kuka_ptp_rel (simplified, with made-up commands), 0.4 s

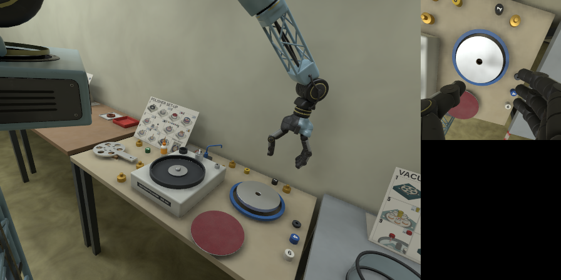R joints -14 67 -27 75 37 49 28, 851 -3 266, -4 4 -100, 62 -79 -6, 90, tips 0 -58 176, 30 55 178, 0 55 178, -30 55 178. Torso joints 823. Base. Camera 162 -456 630, 52 75 -41, 85 -51 13

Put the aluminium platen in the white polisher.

PTP_REL {A1 0.04, A2 0.14, A3 -0.05, A4 -0.03, A5 0.15, A6 -0.06, A7 -0.15}
GRIP(90.5)
SET_torso({t1 -31.9})
